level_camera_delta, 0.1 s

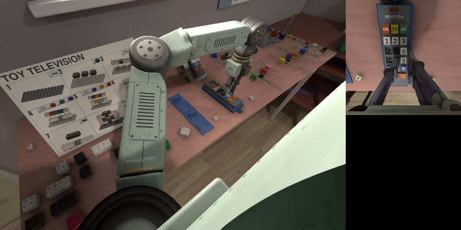R 255 442 510, 0 100 0, 82 0 57, 19. Base. Camera 495, 0 78 63, 100 0 0

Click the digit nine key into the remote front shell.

R498496502500500500500 B500500500
